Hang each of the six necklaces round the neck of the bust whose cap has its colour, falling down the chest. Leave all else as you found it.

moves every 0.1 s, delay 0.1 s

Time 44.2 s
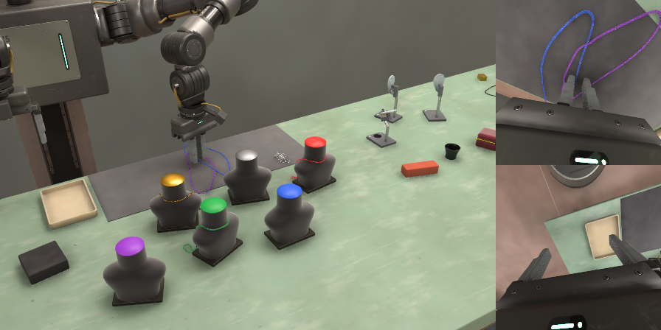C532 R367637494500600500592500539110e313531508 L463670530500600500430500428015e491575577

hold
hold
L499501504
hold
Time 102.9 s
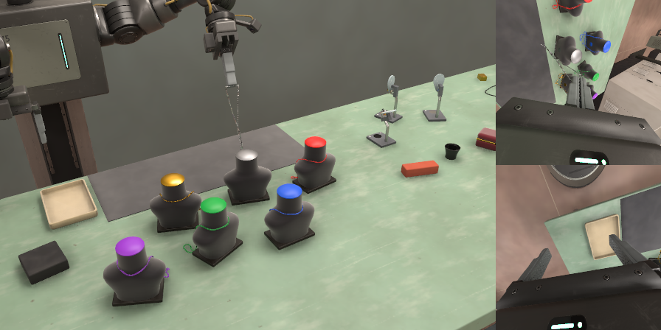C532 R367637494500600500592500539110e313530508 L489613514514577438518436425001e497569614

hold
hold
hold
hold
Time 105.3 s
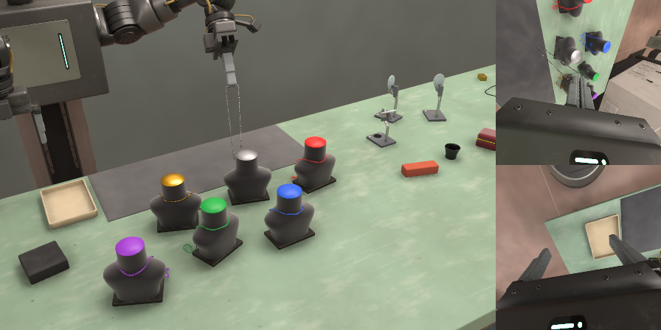C532 R367637494500600500592500539110e313530508 L489613514515577438517436425001e497568614

L500503499
L500510498
L501516496
L502522491
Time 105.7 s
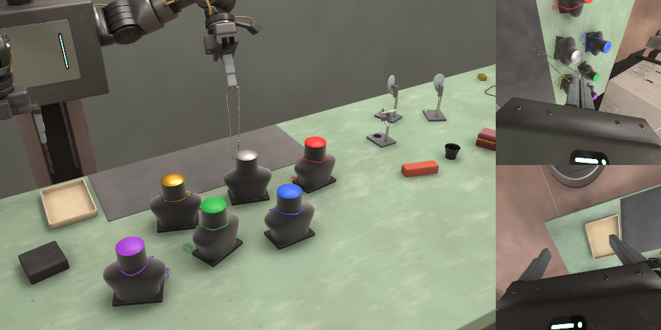C532 R367637494500600500592500539110e313530508 L489614514515577438517436425001e497569614

L503524487
L503521485
L504514486e500501490
L503508491
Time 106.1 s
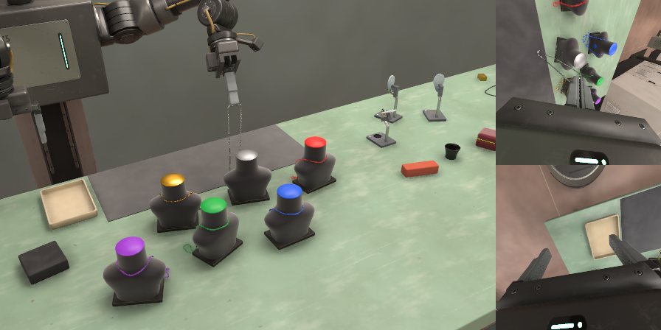C532 R367637494500600500592500539110e313530508 L490623509515577438517436425001e498573610

L501503496
L500501499
hold
hold
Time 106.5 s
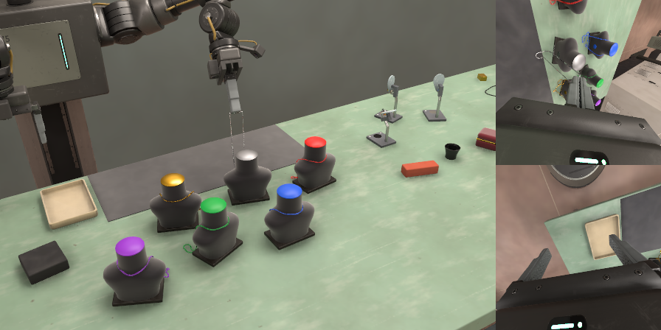C532 R367637494500600500592500539110e313531508 L490626507515577438517436425001e498572608

hold
hold
hold
hold
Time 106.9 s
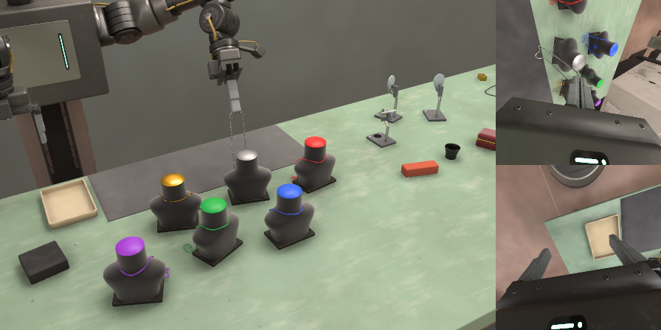C532 R367637494500600500592500539110e313531508 L490626506515577438517436425001e498572608

hold
hold
L500501499
L501505498
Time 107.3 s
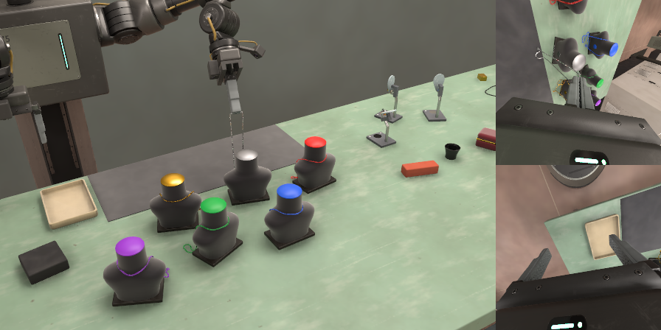C532 R367637494500600500592500539110e313531508 L491626506515577438517436425001e498572608

L503513494
L506520490
L508523485
L509523480
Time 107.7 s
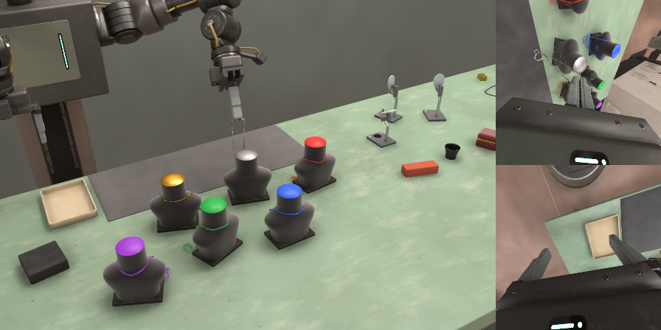C532 R367637494500600500592500539110e313531508 L492630504515577438517436425001e499574606

L508517475
L507511473499500500500
L507506472e495498475
L506506472
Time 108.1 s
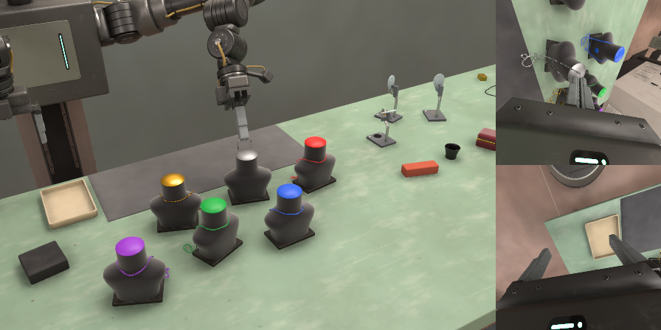C532 R367637494500600500592500539110e313531508 L495638495514577438517436425001e498577598

L505505474
L504507478
L503505485
L501503493
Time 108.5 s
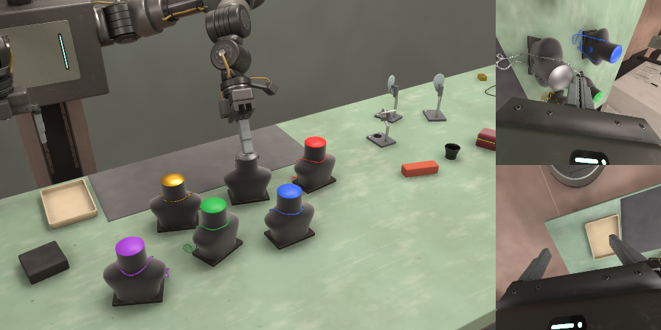C532 R367637494500600500592500539110e313531508 L497641484514577437517436425001e496577588

L500500498
hold
L500500500
hold
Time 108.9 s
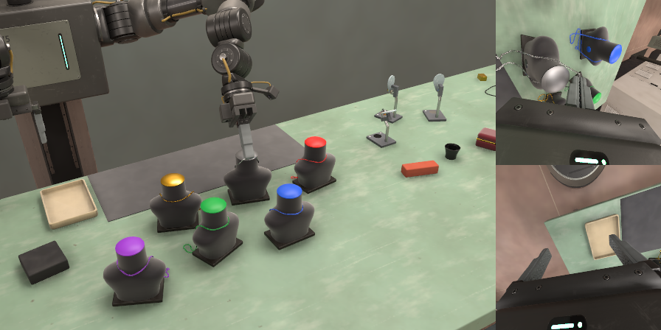C532 R367637494500600500592500539110e313531508 L497641482515577437518436426001e495578586

hold
hold
hold
hold
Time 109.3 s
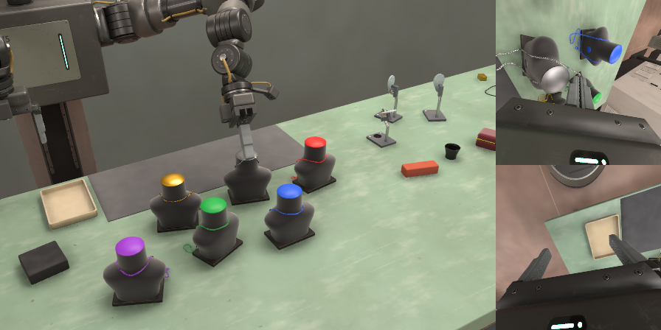C532 R367637494500600500592500539110e313531508 L497642482515576437518436426001e495578586

hold
L503501501500497502500
L507502502500494505500
L516505505498485512500
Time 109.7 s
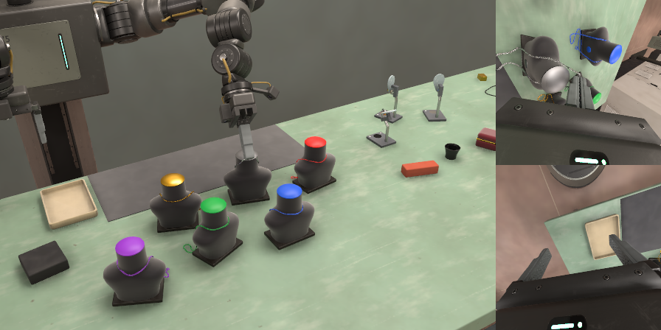C532 R367637494500600500592500539110e313531508 L498642482515577437519436426001e495578586

L523508509497477518500
L525510516498470523500
L521510522499467525500
L512508525499468524500e505506513
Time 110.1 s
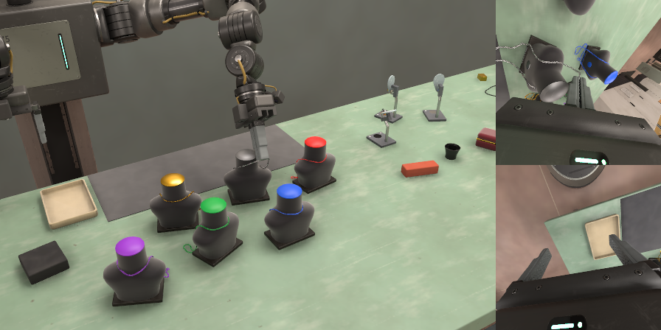C532 R367637494500600500592500539110e313531508 L506645485515579440554443438001e497582588

L505506526499468523500e504503514
L496504525501469522500e502499511
L490502524502470521500e502501509
L482498519502472519500e500497503
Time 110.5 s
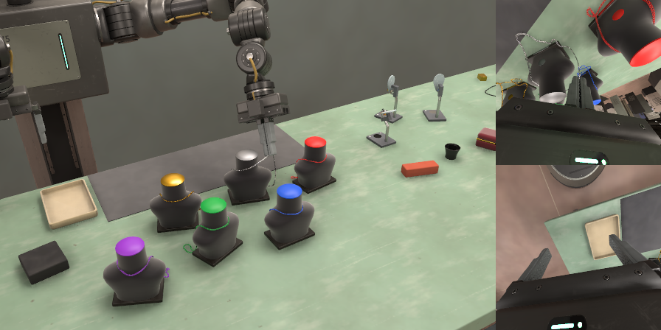C532 R367637494500600500592500539110e313531508 L509648496513584447590468471001e499583594

L479498515503474516500
L482497509502482511500
L489498504501489507510
L496500502501496503508
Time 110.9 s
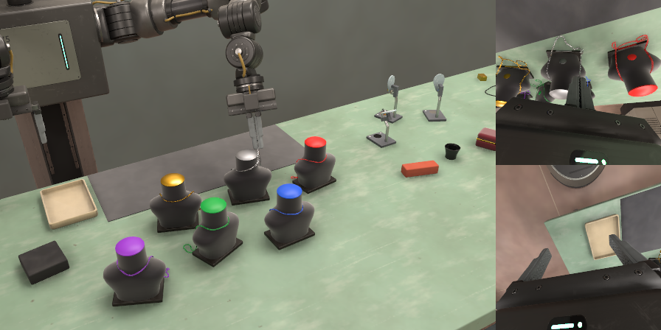C532 R367637494500600500592500539110e313531508 L502647502511588454599489504001e499582594

hold
hold
L499499500500500500500
hold
